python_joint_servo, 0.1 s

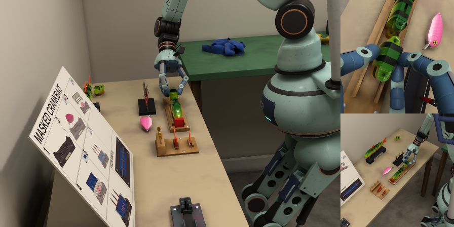R joints 23 33 117 58 59 -70, 397 7 905, 6 72 -69, 100 -3 6, 18, tips 0 -33 147, 7 4 146, -9 5 147. Torso joints 274. Base. Camera 478 1419 1398, -5 -93 -38, -100 8 -6
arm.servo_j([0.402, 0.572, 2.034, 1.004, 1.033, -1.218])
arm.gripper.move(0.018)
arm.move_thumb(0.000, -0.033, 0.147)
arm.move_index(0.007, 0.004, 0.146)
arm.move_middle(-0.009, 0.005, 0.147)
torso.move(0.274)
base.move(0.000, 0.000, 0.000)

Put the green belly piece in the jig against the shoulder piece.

arm.servo_j([0.390, 0.569, 2.036, 1.002, 1.017, -1.219])
arm.gripper.move(0.003)
arm.move_thumb(0.000, -0.027, 0.145)
arm.move_index(0.004, -0.001, 0.144)
arm.move_middle(-0.008, 0.004, 0.147)
